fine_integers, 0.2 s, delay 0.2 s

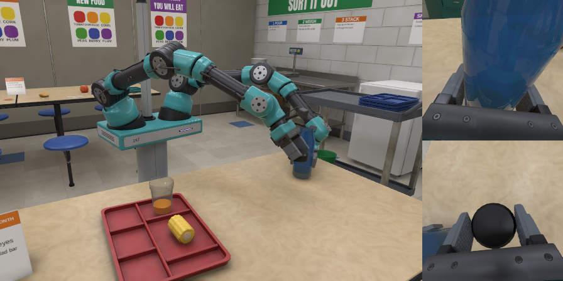R 884 53 156, 67 18 -72, 25 -97 0, 63. L 818 193 68, 48 -87 -8, -87 -48 0, 68. Camera 1398 -766 500, -72 62 -32, 65 76 2
88413,5274,15575,-27990,-3586,-11378,6279,81763,19335,6789,16472,-9703,15164,6824

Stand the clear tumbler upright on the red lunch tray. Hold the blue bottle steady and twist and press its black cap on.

85694,11061,22196,-27808,-4100,-11323,5319,81761,19327,6784,16473,-9706,15171,5845
